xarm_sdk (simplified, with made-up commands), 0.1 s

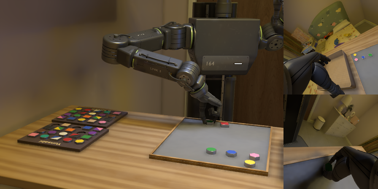R 361 -114 22, 0 0 -100, -25 97 0, 13, tips 13 22 105, 13 57 105, 5 37 59, -8 34 52, -18 33 47. L 510 56 373, 0 0 -100, -100 0 0, 81, tips 13 10 103, 18 -89 104, 3 -90 105, -11 -90 102, -24 -88 86. Base. Camera 1631 -426 415, -97 5 -23, 5 100 1
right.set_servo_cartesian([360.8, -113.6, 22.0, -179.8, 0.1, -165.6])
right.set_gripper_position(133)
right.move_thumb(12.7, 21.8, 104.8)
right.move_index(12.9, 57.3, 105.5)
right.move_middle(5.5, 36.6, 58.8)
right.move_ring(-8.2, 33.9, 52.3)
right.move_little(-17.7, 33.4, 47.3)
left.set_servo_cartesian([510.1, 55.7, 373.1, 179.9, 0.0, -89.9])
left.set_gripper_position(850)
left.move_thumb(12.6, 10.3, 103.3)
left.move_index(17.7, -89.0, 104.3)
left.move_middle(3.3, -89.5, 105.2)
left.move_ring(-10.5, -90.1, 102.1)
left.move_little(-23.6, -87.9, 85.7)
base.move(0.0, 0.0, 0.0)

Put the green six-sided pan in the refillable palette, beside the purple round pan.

right.set_gripper_position(0)
right.move_thumb(13.6, 29.2, 103.6)
right.move_index(13.8, 50.3, 104.2)
right.move_middle(5.5, 36.6, 55.8)
right.move_ring(-8.2, 33.9, 50.3)
right.move_little(-17.7, 33.4, 45.3)
left.set_servo_cartesian([510.1, 55.8, 373.0, 179.9, 0.1, -89.9])
